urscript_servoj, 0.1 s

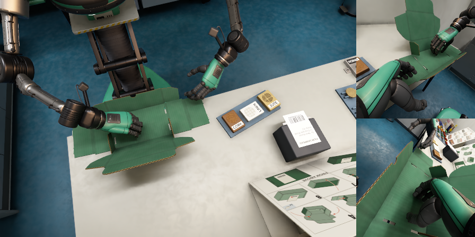R joints 58 24 -51 82 76 -74 -43, 526 -18 867, 1 0 -100, 11 99 0, 43, tips 15 18 124, 21 76 125, 4 76 125, -13 77 122, -27 78 109. L joints 15 68 -15 101 116 -59 -5, 440 245 906, -31 -66 -68, -92 39 5, 70, tips 15 -5 124, 21 -90 125, 4 -90 125, -13 -91 122, -27 -89 109. Torso joints 251. Base. Camera 844 94 1565, -39 10 -92, 29 96 -2
servoj([1.0040, 0.4206, -0.8826, 1.4344, 1.3263, -1.2976, -0.7554]) # right
rq_move(140) # right
set_thumb([0.015, 0.018, 0.124]) # right
set_index([0.021, 0.076, 0.125]) # right
set_middle([0.004, 0.076, 0.125]) # right
set_ring([-0.013, 0.077, 0.122]) # right
set_little([-0.027, 0.078, 0.109]) # right
servoj([0.2547, 1.1784, -0.2688, 1.7629, 2.0280, -1.0231, -0.0893]) # left
rq_move(68) # left
set_thumb([0.015, -0.005, 0.124]) # left
set_index([0.021, -0.090, 0.125]) # left
set_middle([0.004, -0.090, 0.125]) # left
set_ring([-0.013, -0.091, 0.122]) # left
set_little([-0.027, -0.089, 0.109]) # left
set_torso([0.251])
set_base([0.000, 0.000, 0.0000])

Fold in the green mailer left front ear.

servoj([1.0047, 0.4145, -0.9002, 1.4178, 1.3092, -1.3025, -0.7574]) # right
rq_move(136) # right
set_index([0.021, 0.079, 0.127]) # right
set_middle([0.003, 0.076, 0.125]) # right
servoj([0.0978, 1.2897, -0.1965, 1.8440, 2.1253, -0.9503, -0.1361]) # left
set_thumb([0.015, -0.004, 0.124]) # left
set_index([0.021, -0.089, 0.125]) # left
set_little([-0.027, -0.092, 0.108]) # left
set_torso([0.250])
set_base([0.000, 0.000, -0.0002])
